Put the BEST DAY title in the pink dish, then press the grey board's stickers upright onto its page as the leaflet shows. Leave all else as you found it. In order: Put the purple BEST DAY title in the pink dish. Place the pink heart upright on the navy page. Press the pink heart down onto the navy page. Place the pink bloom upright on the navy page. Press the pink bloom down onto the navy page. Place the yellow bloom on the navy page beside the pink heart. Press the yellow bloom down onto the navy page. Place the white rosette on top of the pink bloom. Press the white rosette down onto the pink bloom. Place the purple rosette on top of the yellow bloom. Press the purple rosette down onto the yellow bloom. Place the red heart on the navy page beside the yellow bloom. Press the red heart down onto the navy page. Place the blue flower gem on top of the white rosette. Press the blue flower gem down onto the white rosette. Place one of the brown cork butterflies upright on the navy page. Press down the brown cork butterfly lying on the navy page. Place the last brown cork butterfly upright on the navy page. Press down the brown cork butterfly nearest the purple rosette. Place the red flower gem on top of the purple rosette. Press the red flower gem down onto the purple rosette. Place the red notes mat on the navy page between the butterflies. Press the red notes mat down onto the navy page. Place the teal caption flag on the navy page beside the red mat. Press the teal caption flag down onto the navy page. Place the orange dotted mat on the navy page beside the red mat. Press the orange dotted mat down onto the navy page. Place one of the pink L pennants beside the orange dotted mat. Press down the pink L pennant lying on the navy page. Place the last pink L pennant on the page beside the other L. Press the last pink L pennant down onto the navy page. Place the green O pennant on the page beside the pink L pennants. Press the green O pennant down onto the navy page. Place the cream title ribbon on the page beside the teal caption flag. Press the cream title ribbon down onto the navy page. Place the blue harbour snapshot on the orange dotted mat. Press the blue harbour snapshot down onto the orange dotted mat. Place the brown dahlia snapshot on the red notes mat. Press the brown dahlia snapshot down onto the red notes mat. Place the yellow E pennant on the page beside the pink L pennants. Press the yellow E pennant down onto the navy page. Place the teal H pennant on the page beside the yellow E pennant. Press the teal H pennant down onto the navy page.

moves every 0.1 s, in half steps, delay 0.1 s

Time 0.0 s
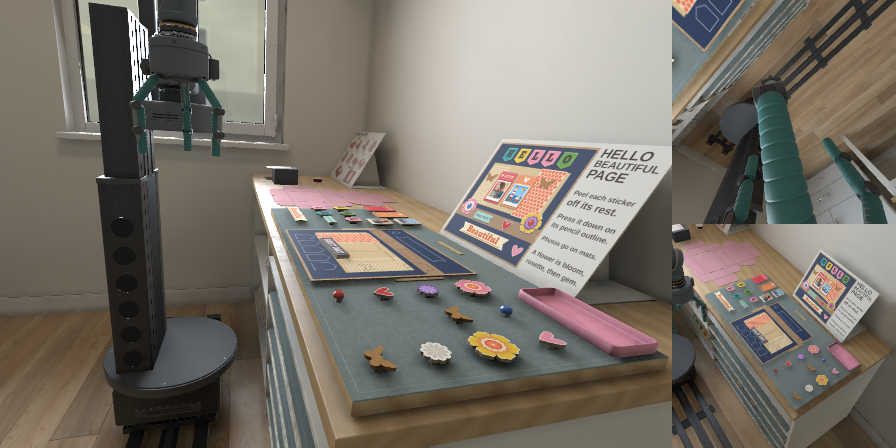C514 R427515429500600500525500403128e409400468

hold
R500506500
R500520500e500518500
R500536500e500536500
R500546500e500544500
R500548500e502544498
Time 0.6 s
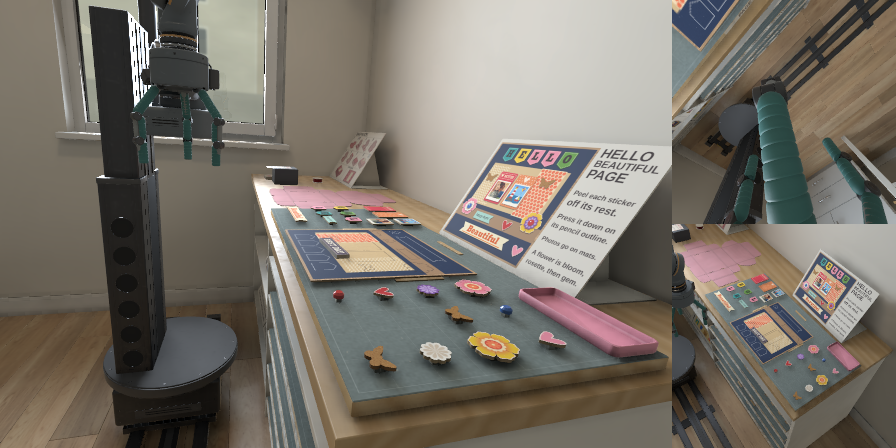C514 R427521429500600500525500403128e409404467

R500546500e502544498
R500536500e498540502
R500522500e497530506
R500506500
hold
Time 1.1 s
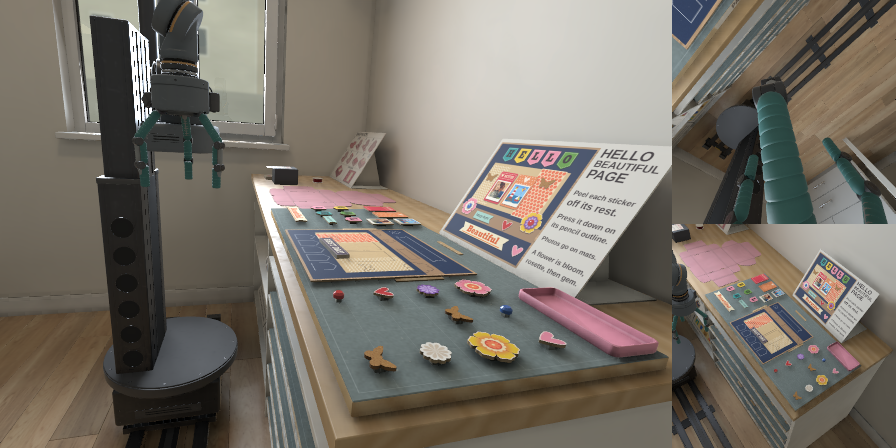C514 R427530429500600500525500403128e409416468

hold
hold
hold
B500499500
B500494500
B500487500
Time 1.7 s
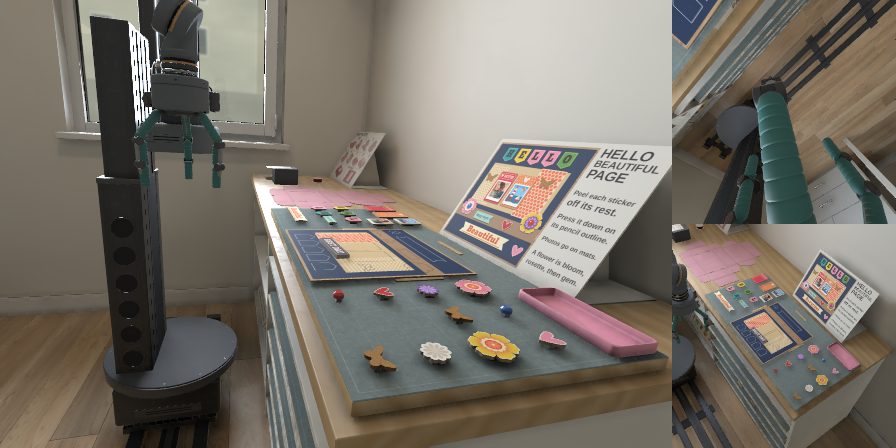C514 R427530429500600500525500403128e410415467

B500480500
B500474500
B500468500
B500462500
B500456500
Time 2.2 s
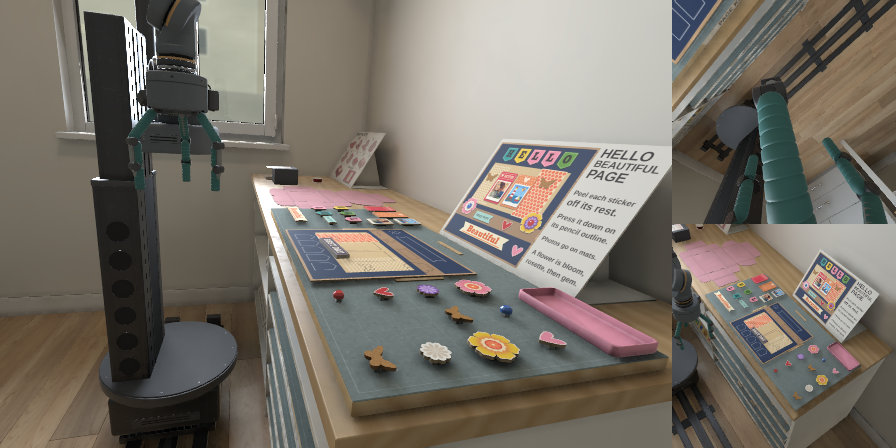C514 R430530416500600500525500403128e414415452

B500451499
B500446499
B500442500
B500439500
B500436500
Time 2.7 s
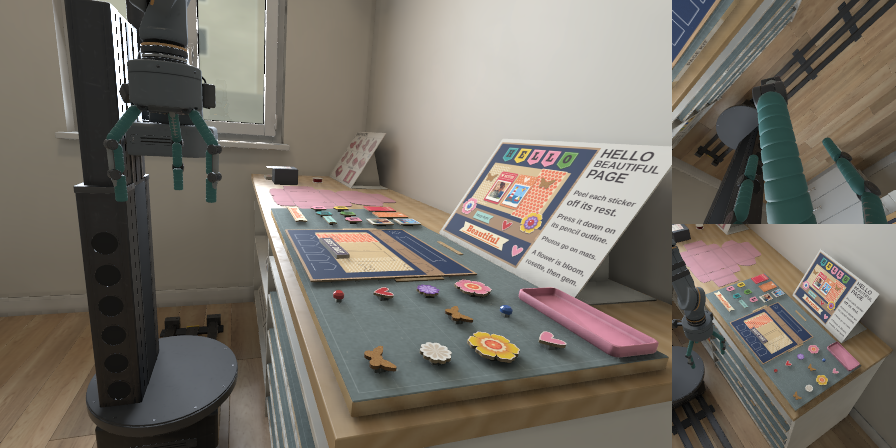C514 R437530391500600500525500403128e419415430

B500433500
B500430500
B500429499
B500428499
B501428500
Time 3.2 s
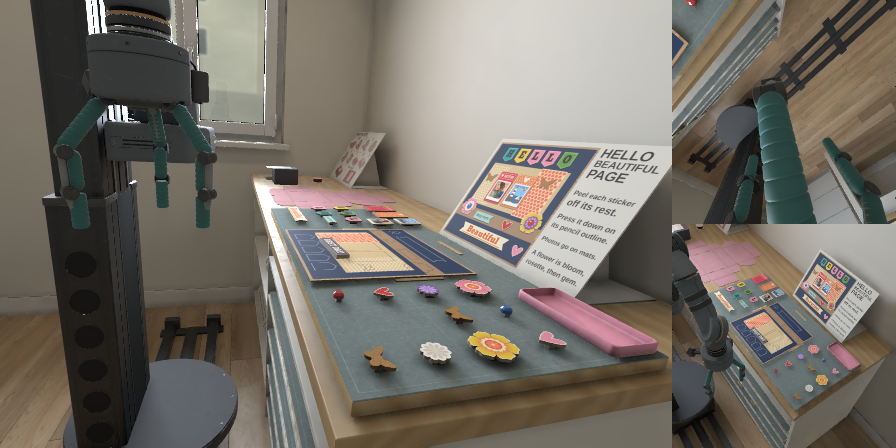C514 R447530351500600500525500403128e431415386

B501429500
B500430500
B500431499
B500433499
B500436500
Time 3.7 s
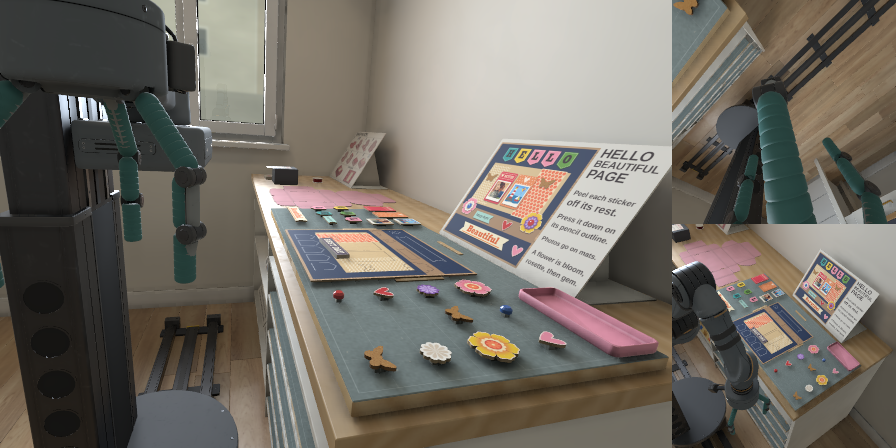C514 R457530313500600500525500403128e441415348

B500440500
B500444500
B501448500
B501453500
B500459499
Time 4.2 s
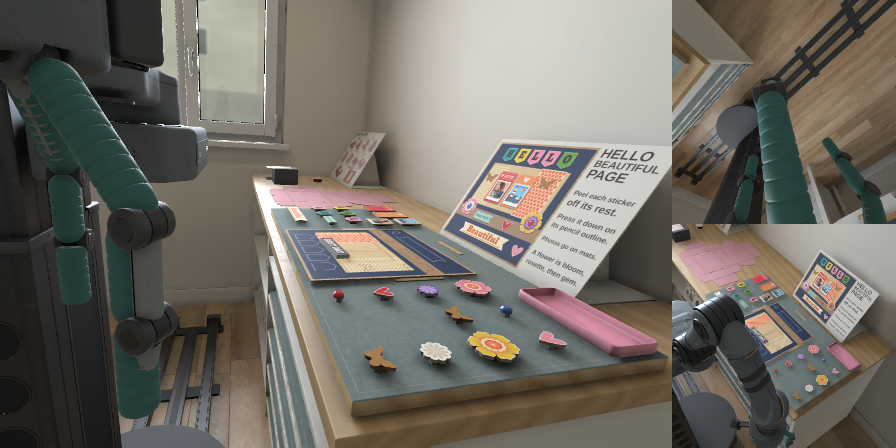C514 R466530283500600500525500403128e449415319

B500464499
B500470500
B500476500
B500483500
B500489500
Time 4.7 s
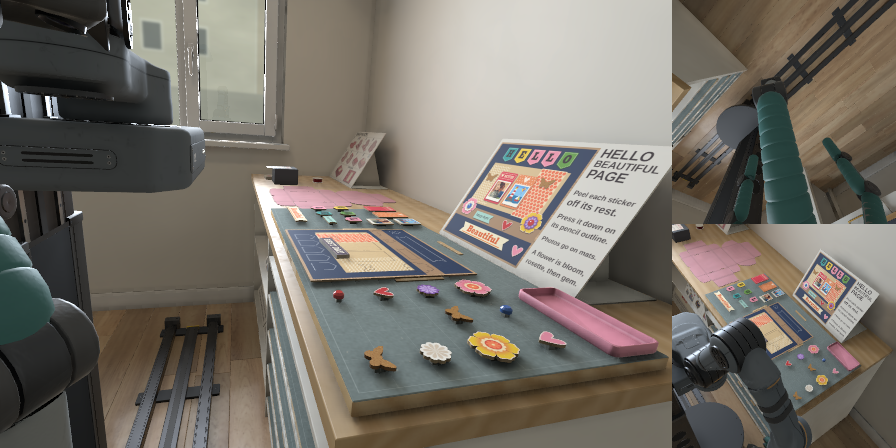C514 R470530266500600500525500403128e453415304

hold
hold
hold
R501500512500498500460
R505502524500494500460
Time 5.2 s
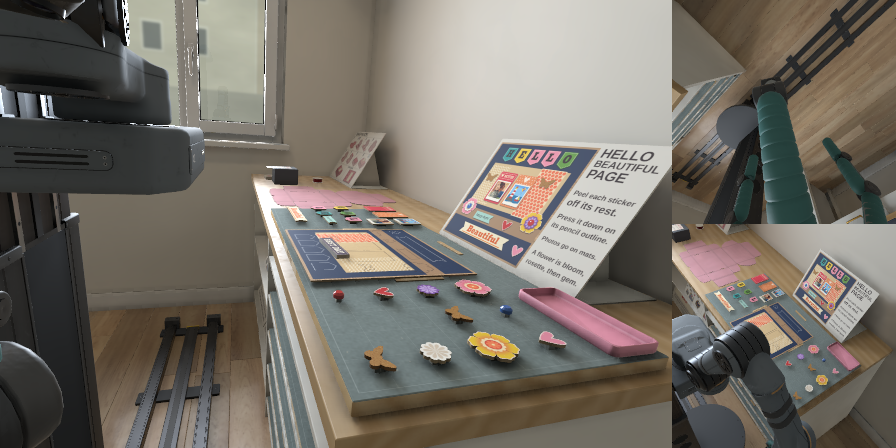C514 R470530265500600500525500403128e453415304

R507504539500492500460
R511504555500490500460
R514506583500488500460
R519508606500488500460
R523510620500488502467
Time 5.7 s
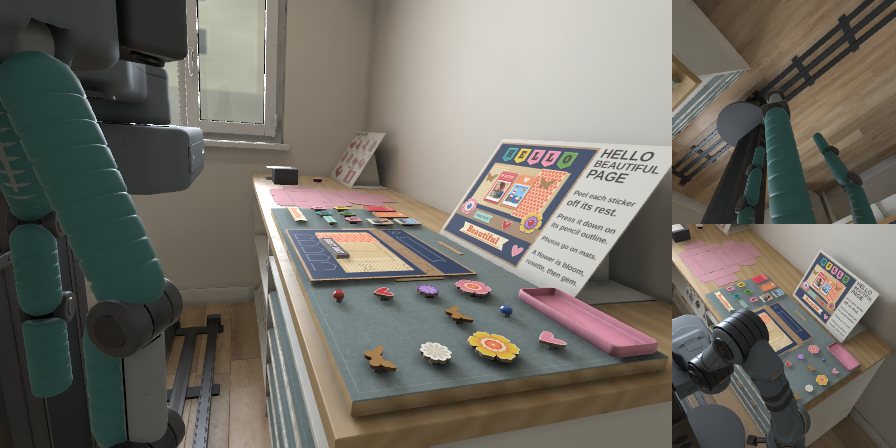C514 R473532281500600499534499406090e456410315

R521510618502488502500
R515508587502492500500e500492534
R509504553502494500500e485500512
R503502540e485502506
R507504539504496500500e487504508
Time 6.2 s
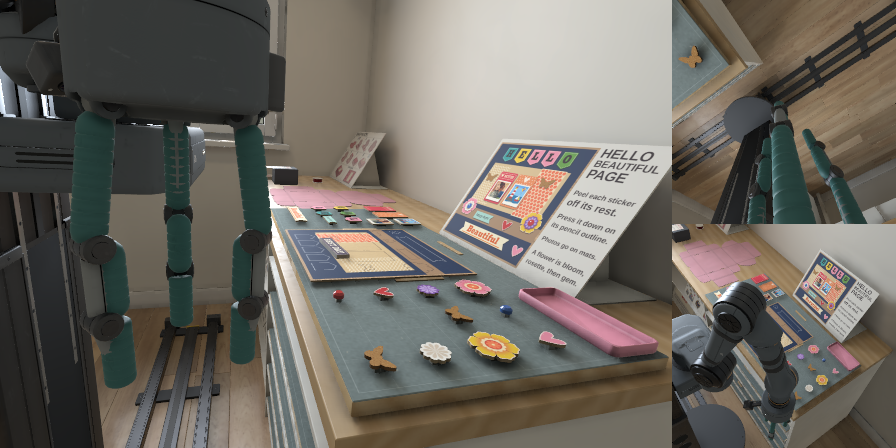C514 R478534305500600498542499409062e457408324

R509504541502496500500e491504509
R507504543502496500500e494502513
R510506565502494500500e499502524
R517508591502490500500e502506536
R522508610502488500500e508508547
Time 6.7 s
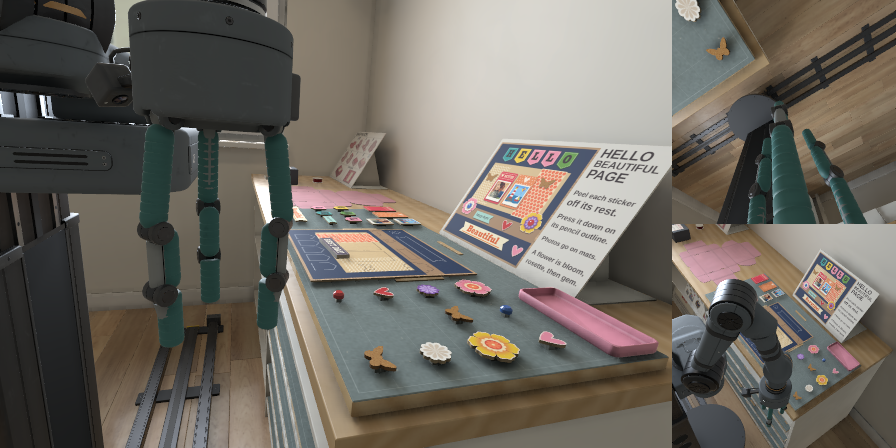C514 R481535320499600499546499411062e456409331

R521510620504488500500e517506554
R521512622504490500500
R524512624504488500500e524510564
R524510626504488500500e524514565
R520510625504488500500e531518569
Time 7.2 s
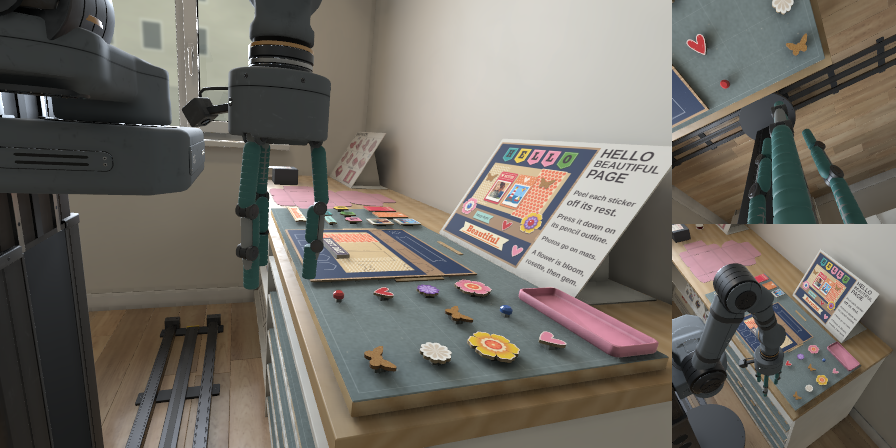C514 R487538349500600498555499416062e462411345

R524510624502488500500e533514572
R526512626502488502500e531518573
R524512626504488501500e535520574
R522510626504488500500
R524510626502488500500
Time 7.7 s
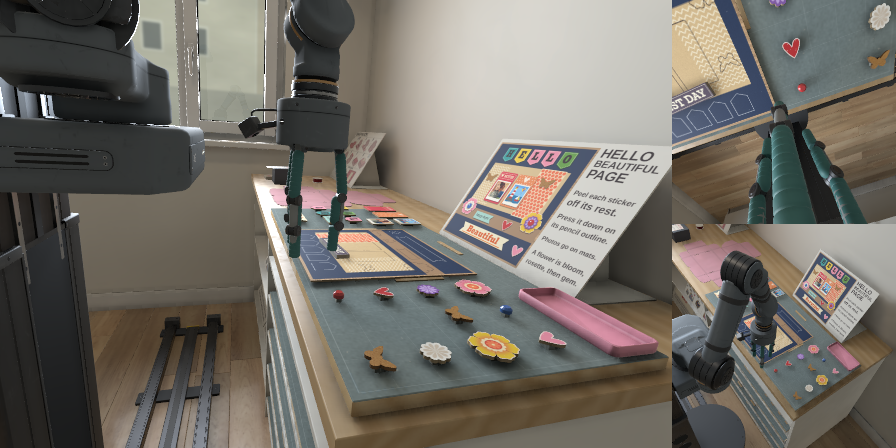C514 R493540383499600498564499423062e471416366

R524512624502488500500
R523510618502486500500
R520510610502488500500
R517512585502490500500
R510516551502492500500
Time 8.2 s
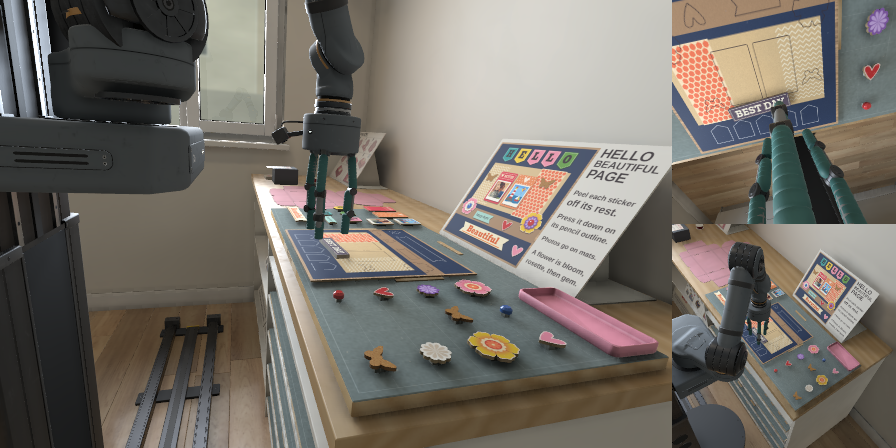C514 R500544418499600498573499432062e481424390

R505512524504494500500
hold
hold
hold
R500504500500500500490
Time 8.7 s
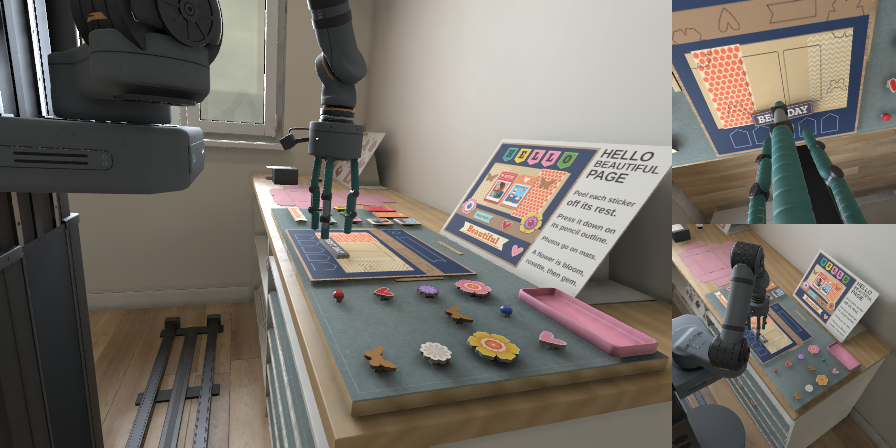C514 R501546423499600499575500434062e482426392

R504518500
R508532501500502498500
R506532501
R502526500
R500516498
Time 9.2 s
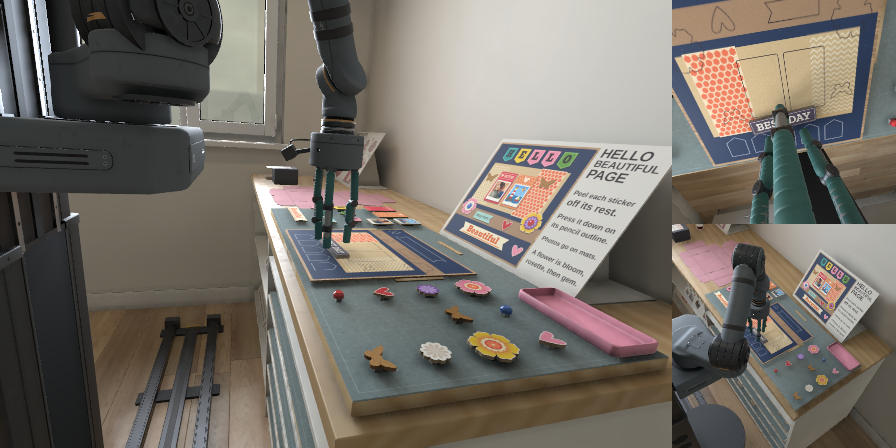C514 R502551423500600499575500433052e484429395

R502508500
hold
hold
R498498500500500500482
hold
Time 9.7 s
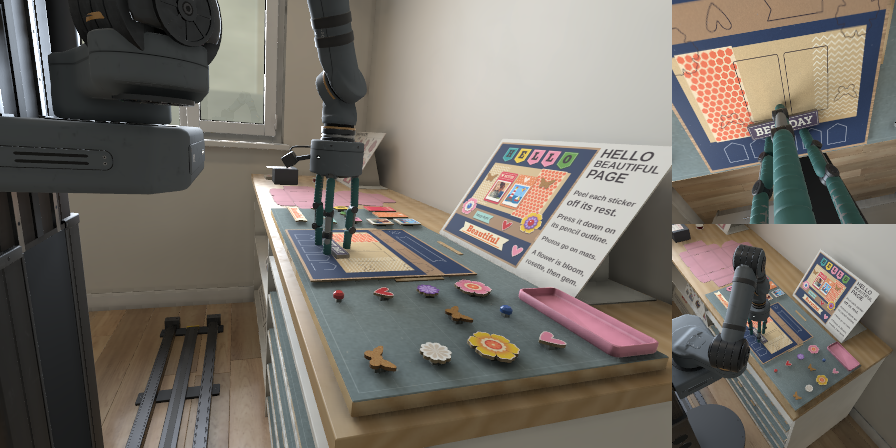C514 R502553423500600499575500433052e484431396

R500500500
hold
hold
hold
R500500500500500500495
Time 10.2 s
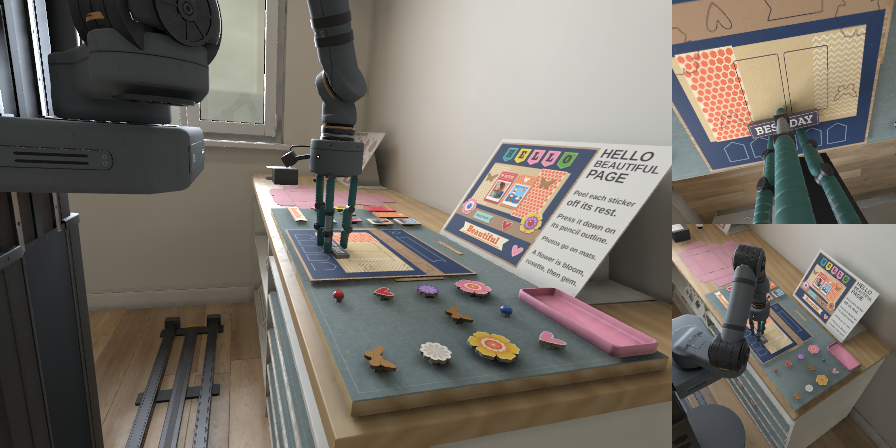C514 R502553423500600499575500433038e484431396

hold
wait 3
R500488500
R502476498
R509462493
R524456483
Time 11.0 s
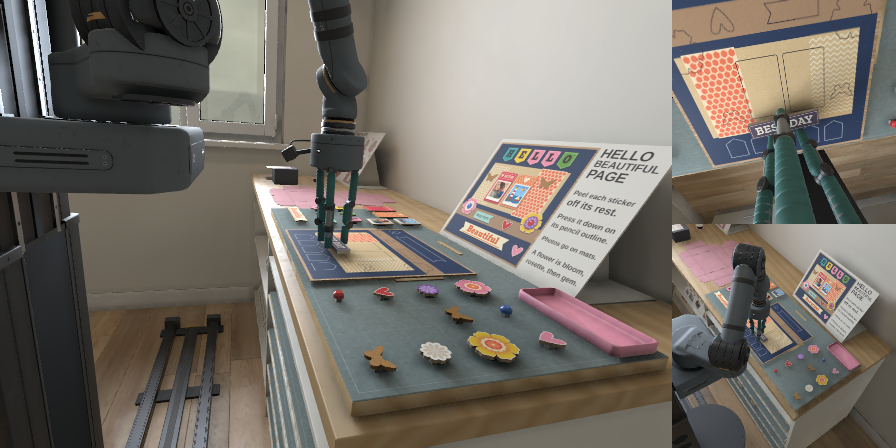C514 R503550422500600499575500433038e484429395

R558468461500502500500
R591488438
R606498428500504500500e553512453
R608500426e553518453
R607498424500502498500e552522451
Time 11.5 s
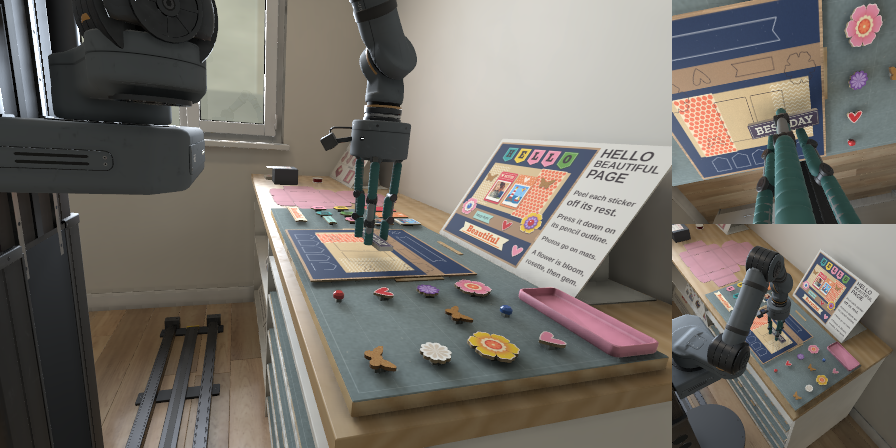C514 R526544406499600500573501432038e495427381

R607500424500502498500
R609502424500504498500
R610502426
R610500428498502496500
R608498426498504496500
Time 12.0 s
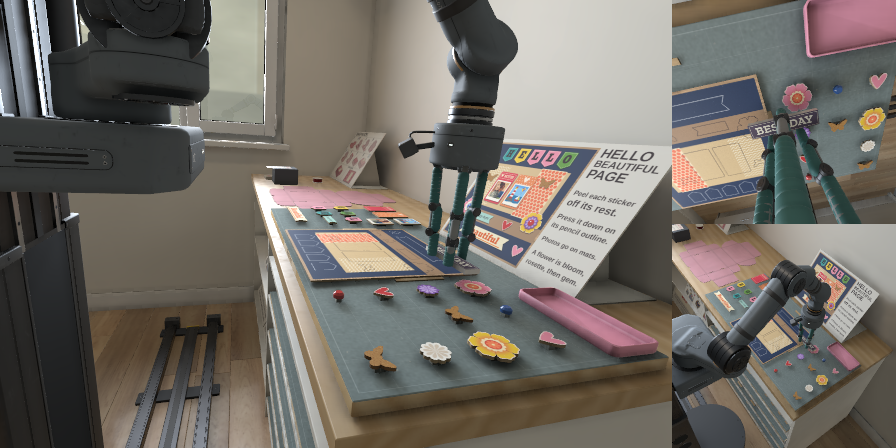C514 R555544385499600500572501430038e511435369

R610500426
R608500428500502498500
R602500433500502498500
R591502440500504496500
R562508460
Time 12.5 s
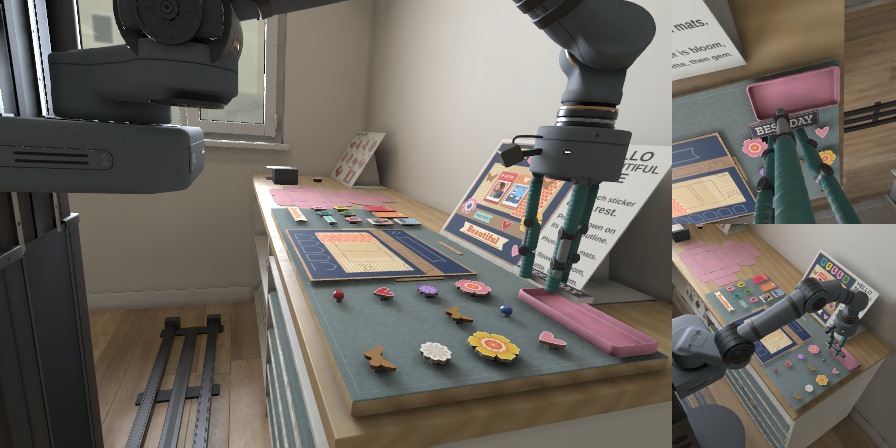C514 R580543366499600501570501428038e525446363

R534514480
R515510492
hold
R500500502
hold
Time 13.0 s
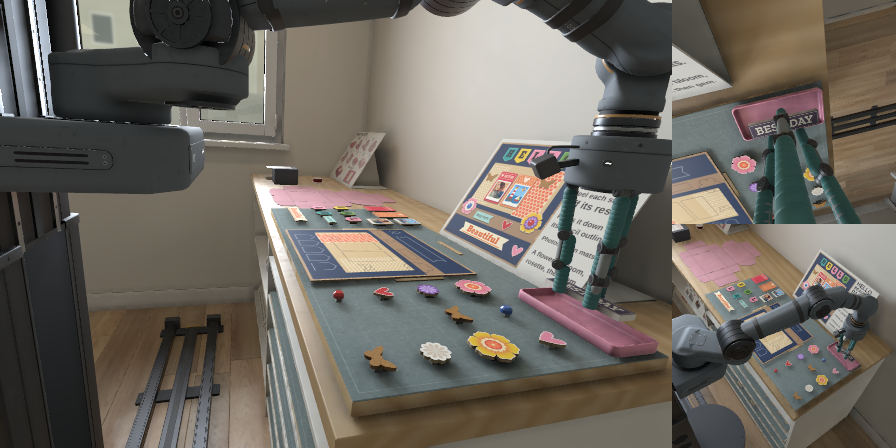C514 R587545362500600500569500428038e531454361

R500502502
R500512504
R501524506500502500500
R501528506
R500524504
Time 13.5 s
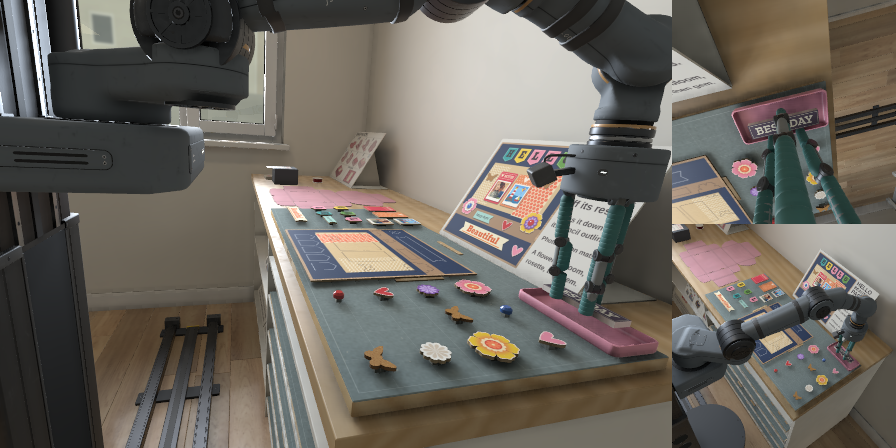C514 R587550363500600500568500427038e532456362

R500518500
R500514500
R500510500
R500506500500500500510
R500502500500500500505
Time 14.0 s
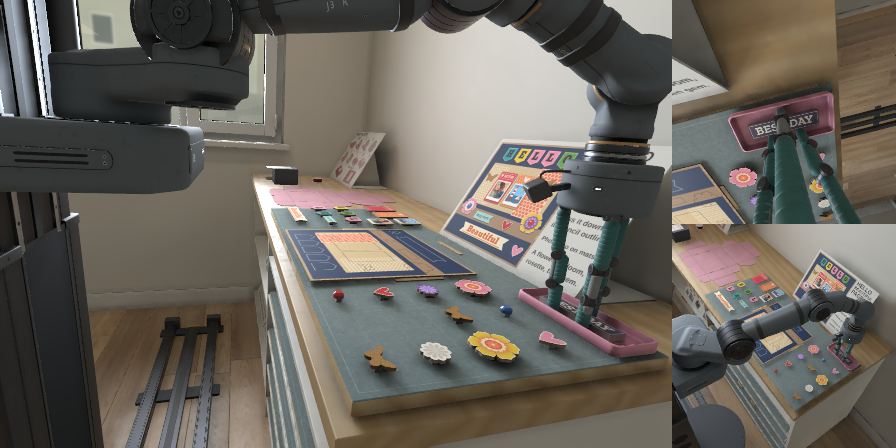C514 R587553363500600500568500427038e532459362

hold
hold
hold
hold
hold
hold
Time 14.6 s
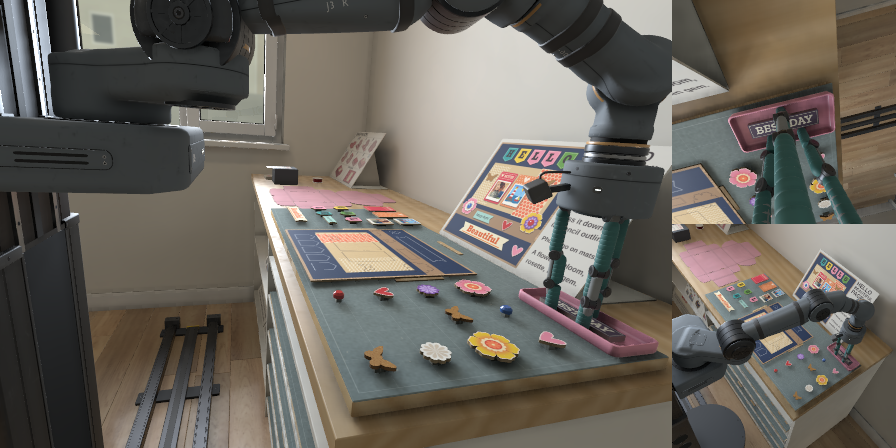C514 R587553363500600500568500427043e532459362

R500480500
R500460500500502500500
R498458498500518500500
R493470495500540500497e491484493
R484480484500564500500e486482484
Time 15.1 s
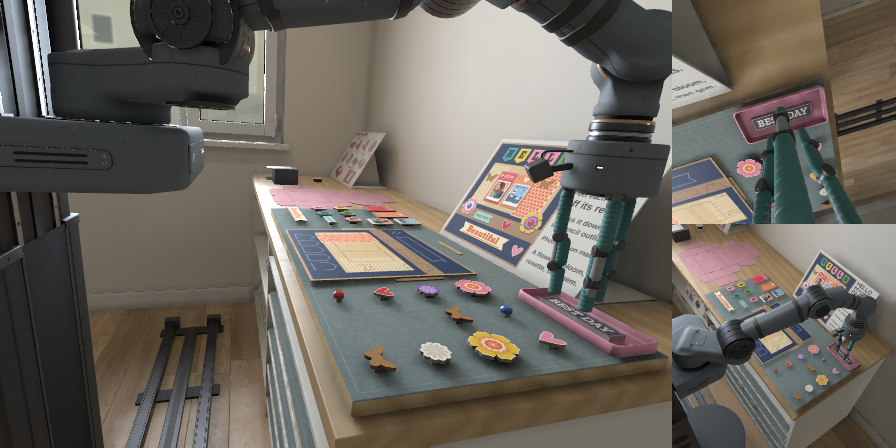C514 R587546363501600500561500421043e531454362

R470486471500582500500
R457492463500588500500
R452498458500590500500
R452500458502592502500
R457500461502590502500
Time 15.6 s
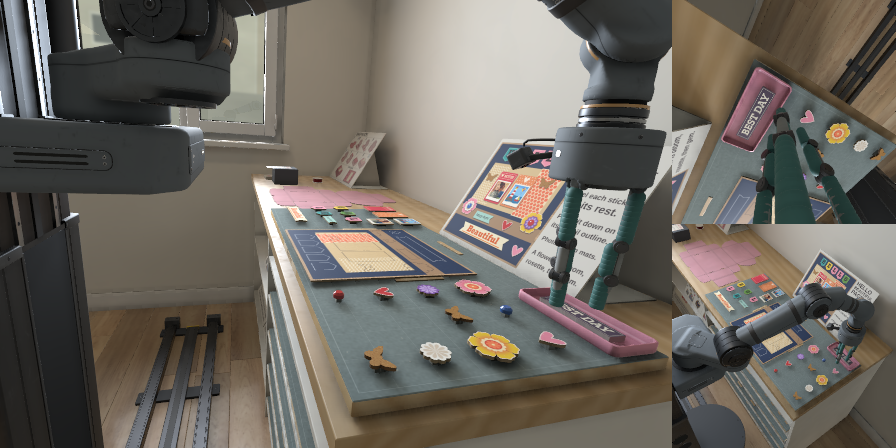C514 R577544354501600499487499401040e524446355

R464504468500590500500
R471508475500590500500
R482514486500590502500e490502487
R491518491500588502500
R496516497500572500500
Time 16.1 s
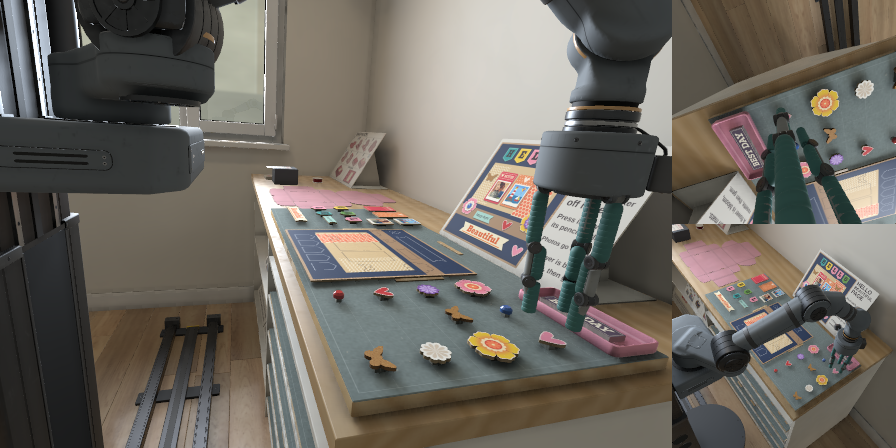C514 R569547347500600500412500452040e519442348

R498512500500552500500
R500506500500526500500
R500502500500508500500
hold
hold
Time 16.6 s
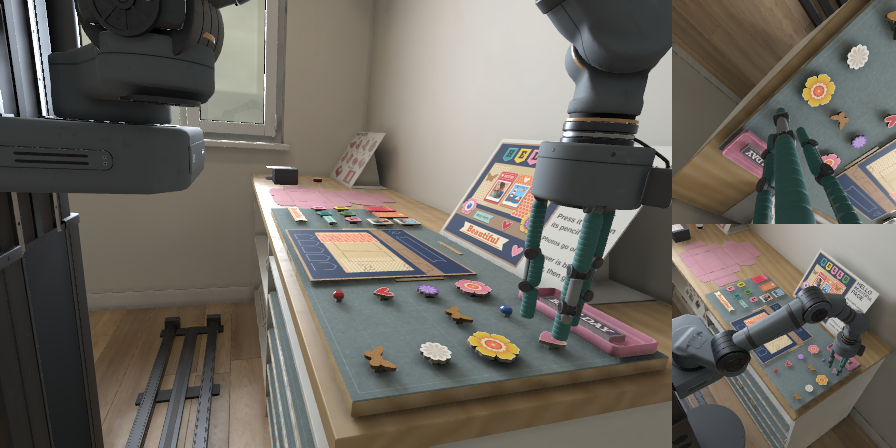C514 R569548347500600500403500476040e519443348

R500510498500498500492
R502522498
R502522498
R500516500
R500510500
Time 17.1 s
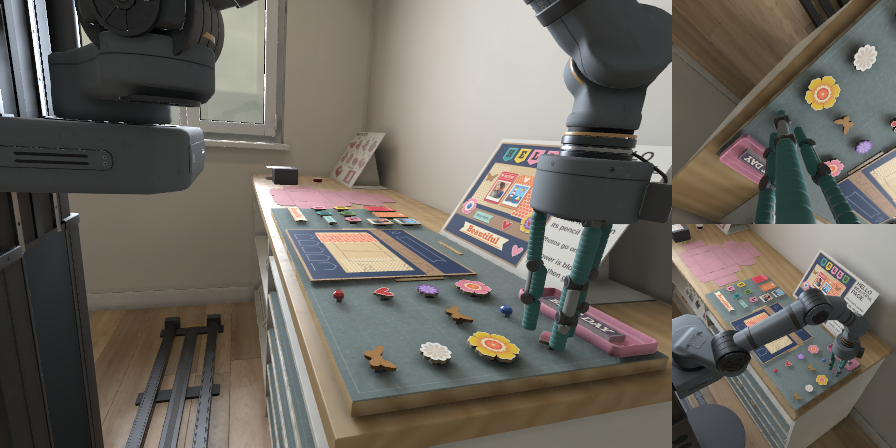C514 R569552347500600500403500475032e520445348

R500506500
hold
hold
R498500500500500500482
hold
R500500500
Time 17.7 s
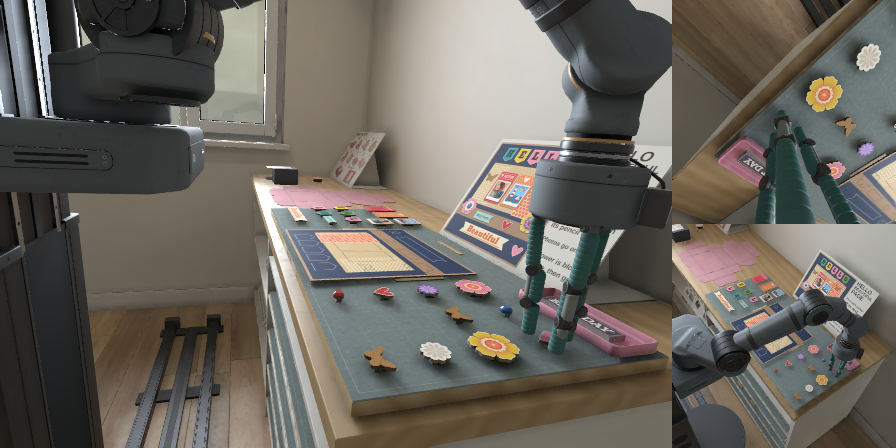C514 R569553347500600500403500475028e521446348

hold
hold
hold
R500500500500500500495
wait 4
R500488500
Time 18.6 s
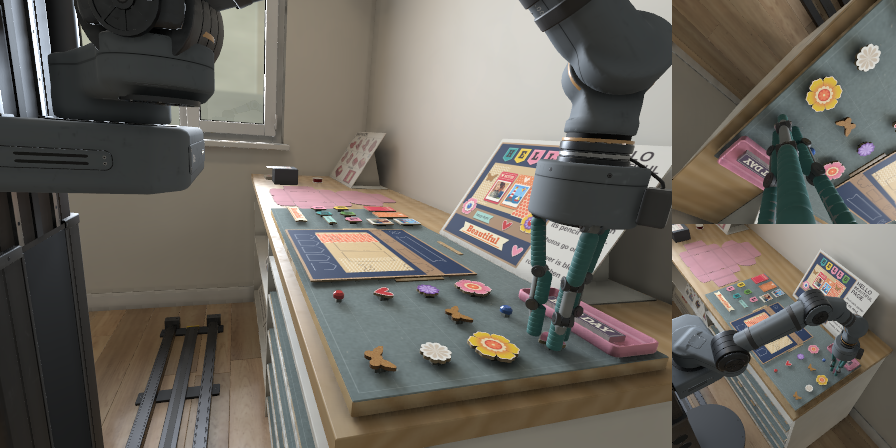C514 R569553346500600500403500475018e521446348

R500476502500498500500
R497462510500484500500
R493454527500464500500
R486466562500442500500
R478484597500426502500
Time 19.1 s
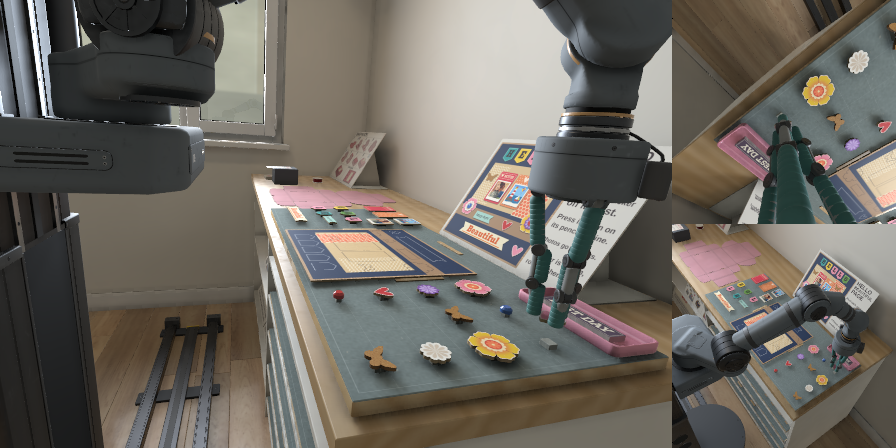C514 R568545349501600500408501462018e518440350

R474496618498418502500
R471500625500418500500e489494570
R471500623500420500500e484498568
R469500621502420502500
R471502625502418502500
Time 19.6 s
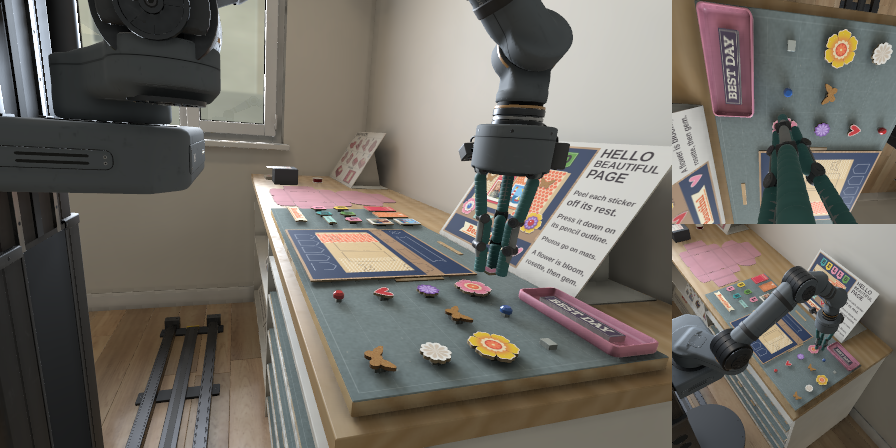C514 R561543380501600499459500409018e514436368

R473502626500418502500
R471500625500418500500
R471500623502418500500
R471500621502420502500
R473500622500420502500
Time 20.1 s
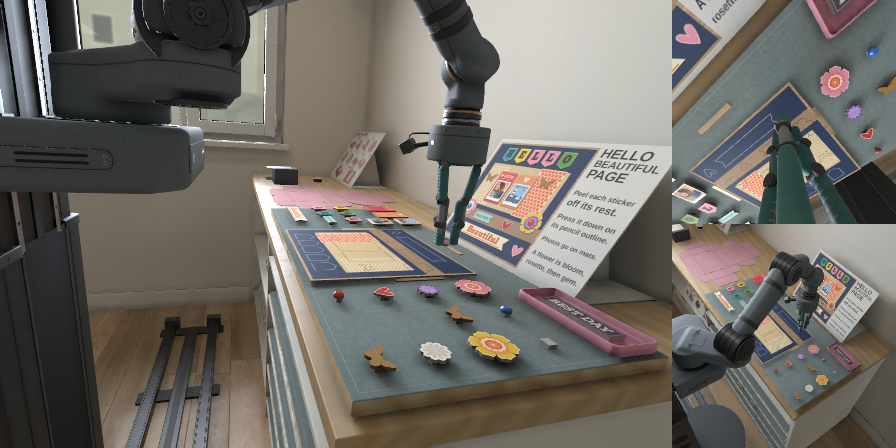C514 R553544418500600500543500410018e512438394

R473502624500418500500
R471500625502418500500
R471500623502418500500e488528582
R474502618500418500500e488532584
R478510599500418500500e491530576
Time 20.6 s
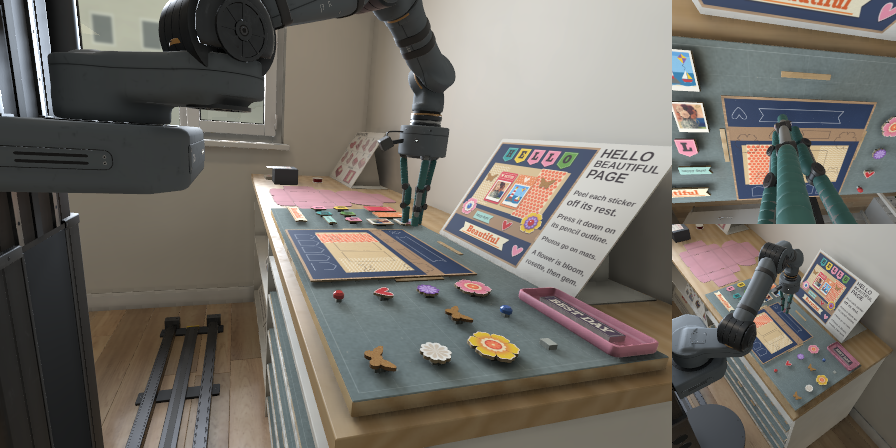C514 R546544449499600500591501459018e510442413

R483518575502420500500e495528557
R491524541502436500500e496522531
R498524514502454500500e499518510
R500516502502476500500
R500504500
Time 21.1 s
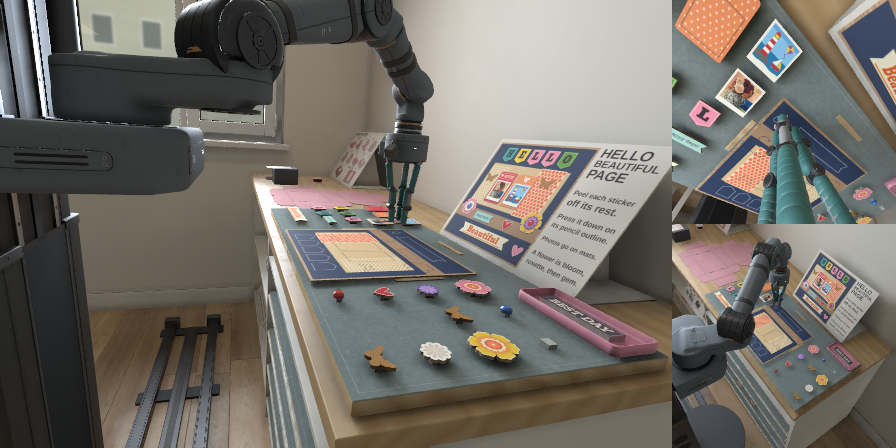C514 R543549466499600499597501522018e509450426

hold
R500500500500500500500
R500500500
R500502500
R498512500
R496524500500498500500
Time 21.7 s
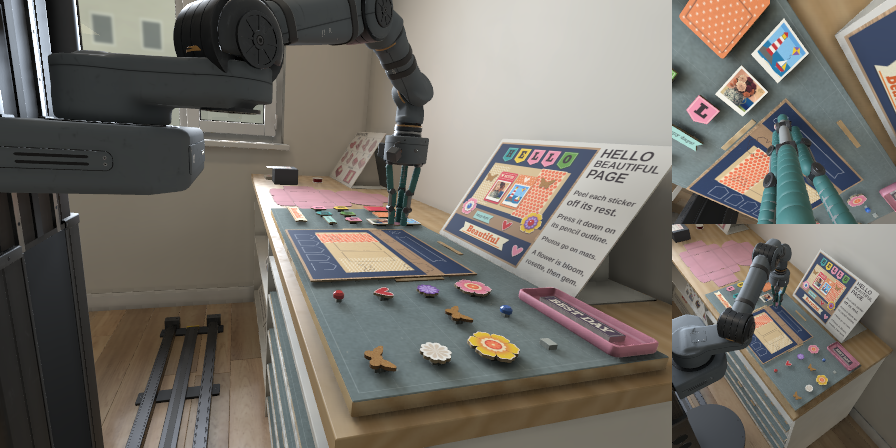C514 R543549466499600499597501526018e509450426

R498524500
R500516500
R500510500
R500506500500500500510
R500504500500500500509
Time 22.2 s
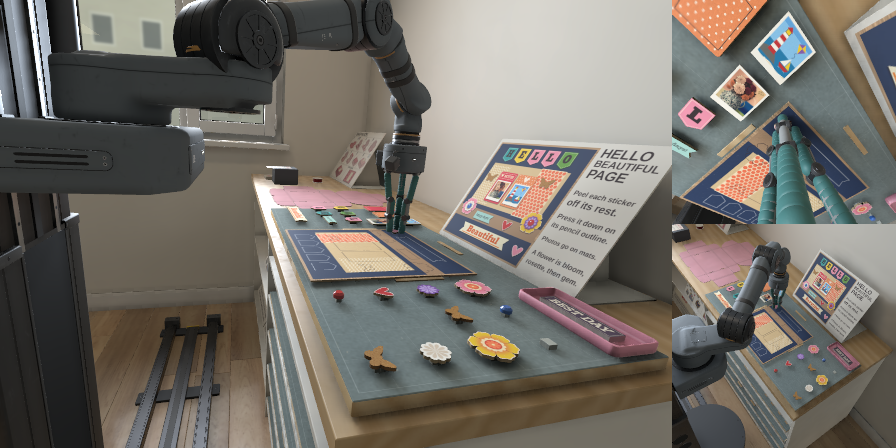C514 R542554466499600499596501526018e509453427

hold
hold
hold
hold
R502492498
R500484500
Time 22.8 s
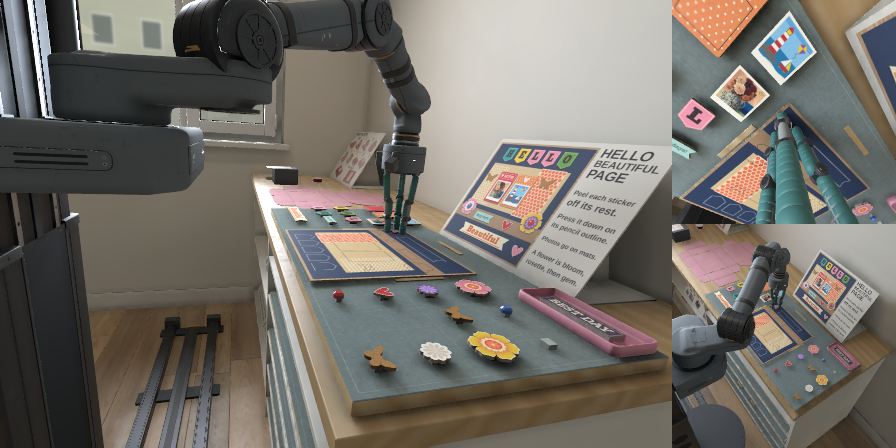C514 R542554466499600499596501526027e509453427

R495486507
R490494513500500500492
R490498515
R490502515
R493506509
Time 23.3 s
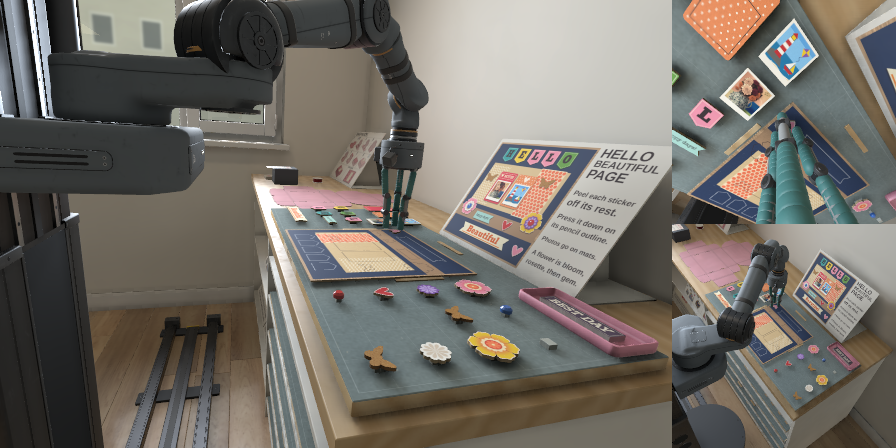C514 R540552469499600499596501526019e508451429

R498510502
R500512500
R500510500
R500508500
hold
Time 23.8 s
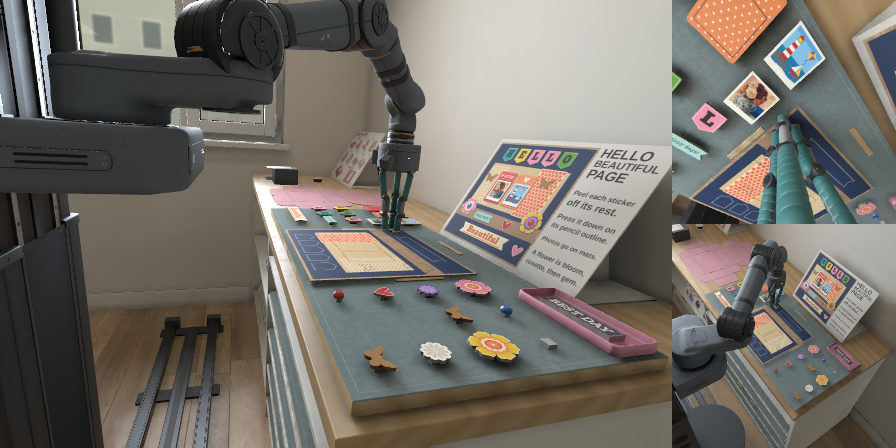C514 R540554469500600499597500526019e508453429

hold
R500490500
R500474500
R500476500
R500490498
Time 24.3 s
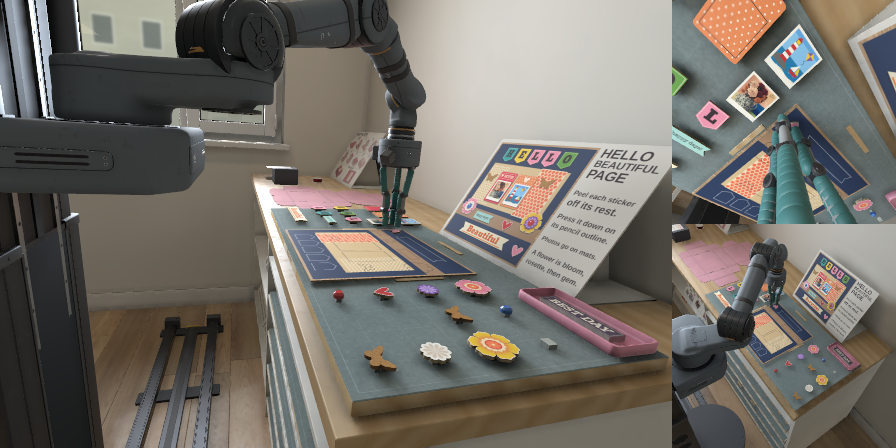C514 R540550469500600499596500526020e507450429

hold
hold
R501482494500522500540
R504466481500546500540
R512468448500572498540
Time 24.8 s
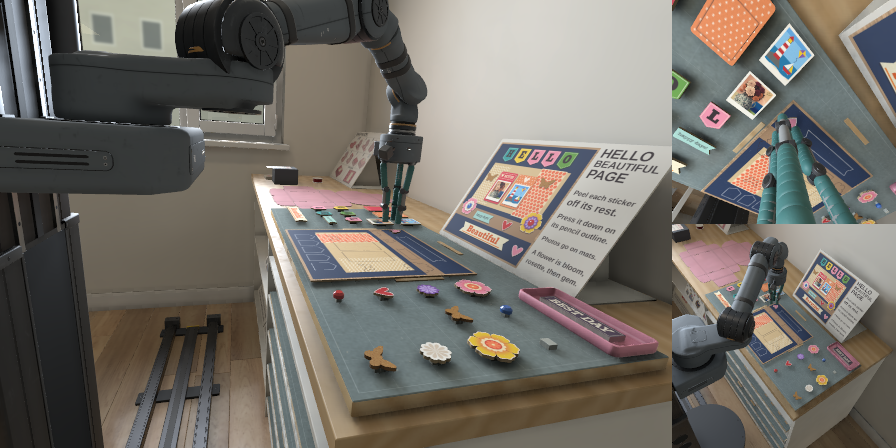C514 R540547468499600499599501515024e507449428

R519484413500592500540
R527494392500602500536
R528498386500604500500e509478414
R526498386500604500500e507484412
R528498384500602500500
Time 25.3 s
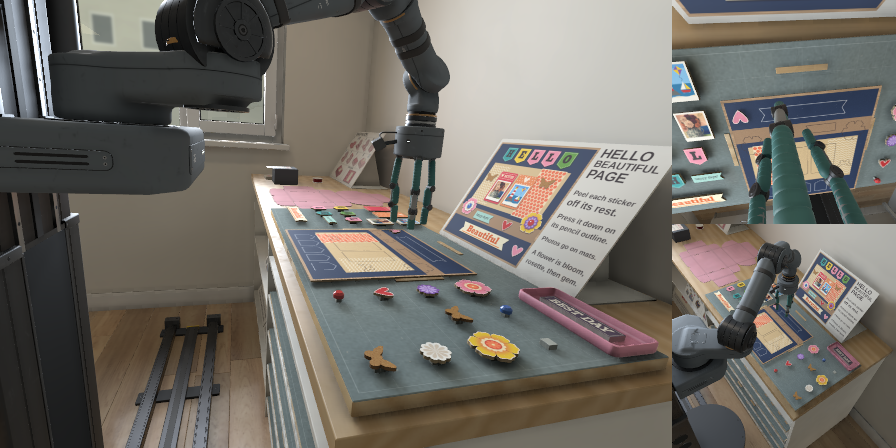C514 R547544439500600500566500425071e509440405

R528500382500602500500
R528500384500602500500
R528500384500602500500
R528500384500604500500
R528498384500602500500
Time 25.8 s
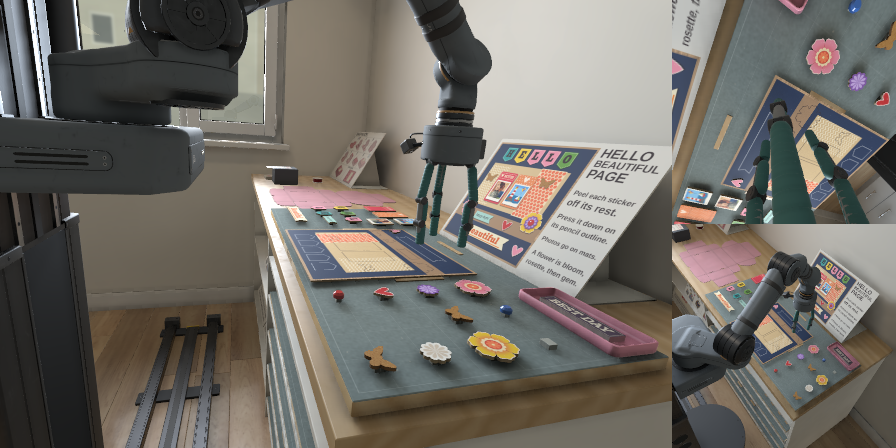C514 R553544410501600500484501401071e511437388

R526500388498602500500
R524506402498602500500
R519512425500598500500e508512453
R511518456500580500500
R504520481498558500500
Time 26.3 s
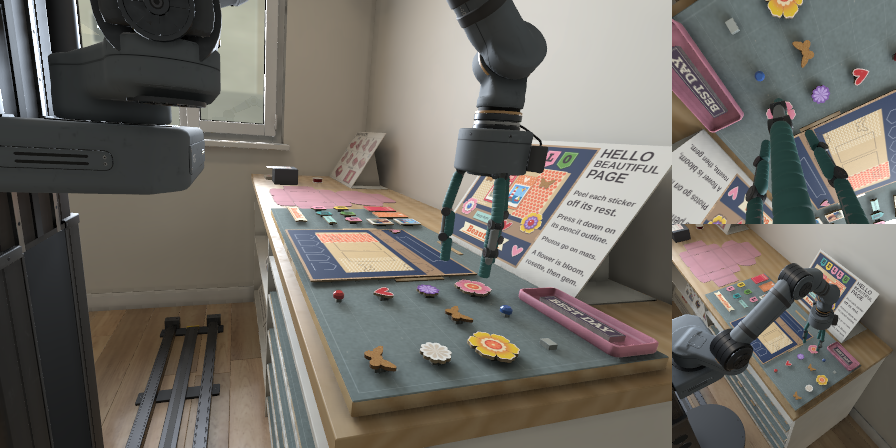C514 R559546383500600501408500461071e514438369

R502514498498530498500
hold
hold
R500498500500500500500
hold
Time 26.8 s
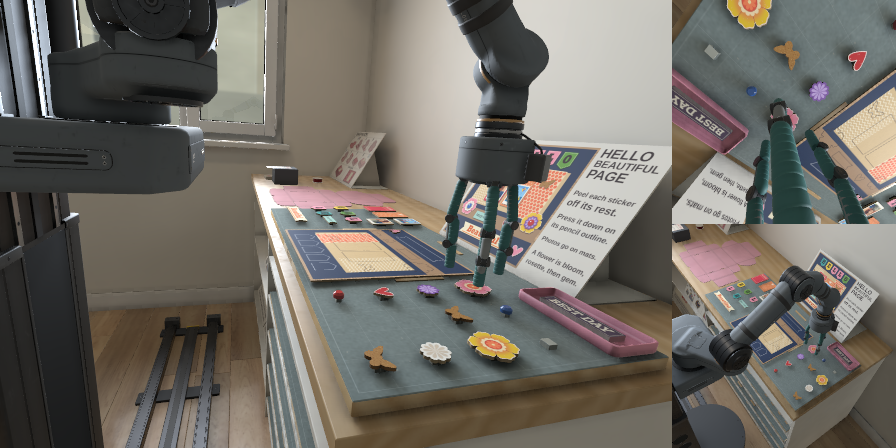C514 R559548383501600500403501474071e514438369

R500502502500500500492
R500512500
R500522498500500502500
R502522498
R500518500
